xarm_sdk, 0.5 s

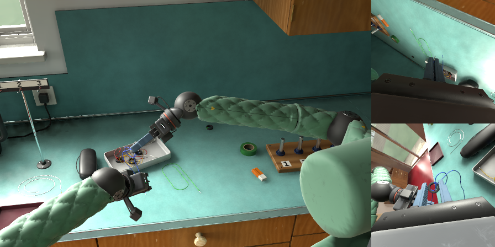R 724 277 186, -16 87 -47, 81 -16 -56, 28. L 624 276 105, 53 -49 -69, 26 87 -42, 2. Camera -200 372 889, 80 -22 -56, -28 -96 -2
right.set_servo_cartesian([723.9, 276.7, 186.1, -130.0, -43.0, 40.1])
right.set_gripper_position(214)
left.set_servo_cartesian([624.2, 275.6, 105.1, -148.3, 36.2, -176.5])
left.set_gripper_position(14)

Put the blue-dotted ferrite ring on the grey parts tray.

right.set_gripper_position(0)
left.set_servo_cartesian([623.9, 275.1, 105.4, -148.3, 36.2, -176.5])
left.set_gripper_position(169)
